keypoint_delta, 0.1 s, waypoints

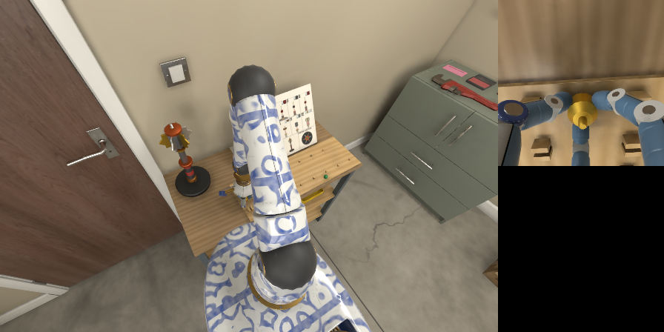R -19 841 433, 0 100 1, 8 -1 100, 24, tips 0 -18 146, 18 11 146, -18 10 146. Base. Head -29 54. Camera 867, 0 81 58, 100 0 0

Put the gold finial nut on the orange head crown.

R500450500501500514499500486t500513494i484490492m516491491 B499499501 E500500
